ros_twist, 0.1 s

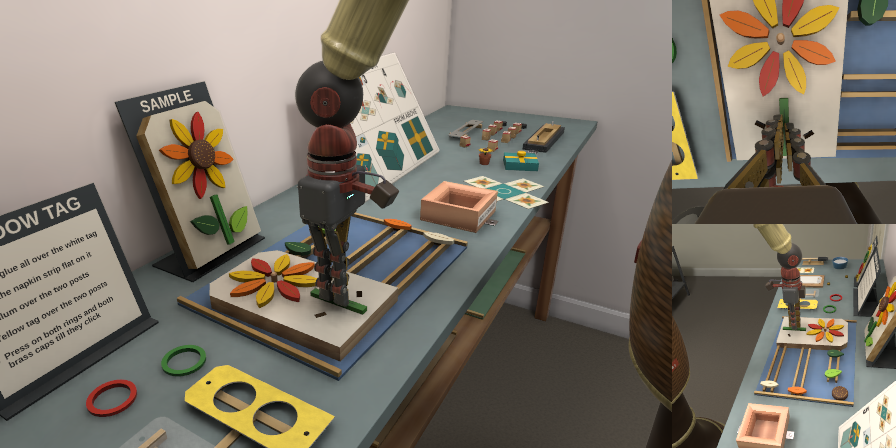R 505 352 55, -1 0 -100, 16 -99 0, 2. Camera 68 814 465, 62 -66 -43, -74 -68 -3

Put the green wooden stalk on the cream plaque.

twist: {linear: {x: 0.002, y: 0.002, z: -0.003}, angular: {x: 0.00, y: 0.00, z: 0.00}}
gripper: {position: 0.004}
